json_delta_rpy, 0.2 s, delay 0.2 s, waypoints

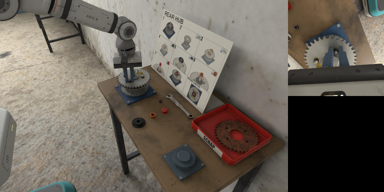R 675 97 96, -1 0 -100, -96 29 1, 12. Base. Camera 498 -594 605, 25 72 -65, 93 -36 -4

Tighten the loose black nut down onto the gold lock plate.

{"arm": {"position": {"x": 0.5, "y": 0.8, "z": -0.3}, "rotation": {"roll": 0.0, "pitch": 0.0, "yaw": 5.3}, "grip": 0.16}}
